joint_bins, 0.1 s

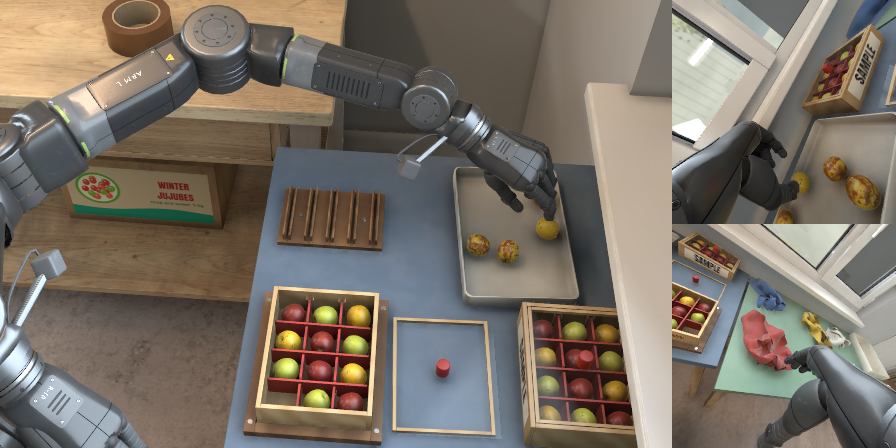R joints 127 29 -65 127 -95 115 -82, 429 -75 187, 0 0 -100, 100 -9 0, 96, tips 15 -12 123, 21 106 124, 4 106 125, -13 107 122, -28 104 102. L joints -53 120 63 59 118 -26 -36, 753 519 80, 42 16 -89, -88 32 -35, 22, tips 15 -21 124, 15 -73 126, 7 -43 74, -10 -41 66, -22 -39 59. Torso joints 86. Camera 801 -382 1034, -24 61 -76, 93 36 0

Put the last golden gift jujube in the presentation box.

128 128 128 128 128 128 128 255 128 128 128 128 128 128 128 128 128 128 128 128 128 128 128 122 131 130 121 131 133 125 58 128 128 128 128 128 128 128 128 128 128 128 128 128 128 128 128
